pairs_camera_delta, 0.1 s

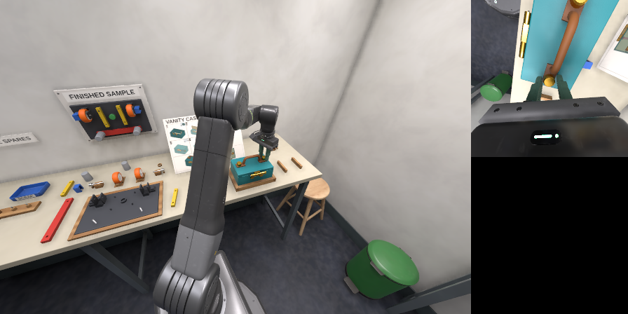R 146 -3 806, 0 79 61, -66 -46 60, 29. Base. Camera 613, 0 -79 -61

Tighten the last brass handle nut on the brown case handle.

position x=+1 y=+0 z=+0 rotation rx=-0.1 ry=-17.8 rz=-13.7 grip=-15 | base forward=+0 left=+0 turn_left=+0.0
